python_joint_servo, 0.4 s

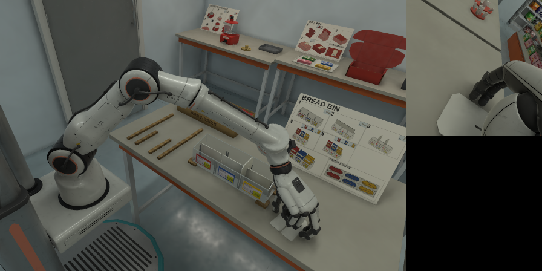R joints 54 35 83 -54 50 61, 412 -636 20, 0 0 -100, -21 -98 0, 88, tips 21 12 176, 34 121 178, 9 121 177, -14 57 94, -30 55 84. Torso joints 387. Base. Camera -212 -675 723, 67 45 -59, 60 -80 7
arm.servo_j([0.948, 0.619, 1.448, -0.949, 0.870, 1.067])
arm.gripper.move(0.088)
arm.move_thumb(0.021, 0.012, 0.176)
arm.move_index(0.034, 0.121, 0.178)
arm.move_middle(0.009, 0.121, 0.177)
arm.move_ring(-0.014, 0.057, 0.094)
arm.move_little(-0.030, 0.055, 0.084)
torso.move(0.387)
base.move(0.000, 0.000, 0.000)

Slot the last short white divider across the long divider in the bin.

arm.servo_j([0.950, 0.623, 1.446, -0.935, 0.870, 1.054])
arm.gripper.move(0.072)
arm.move_thumb(0.021, 0.021, 0.176)
arm.move_index(0.034, 0.114, 0.178)
arm.move_middle(0.009, 0.113, 0.177)
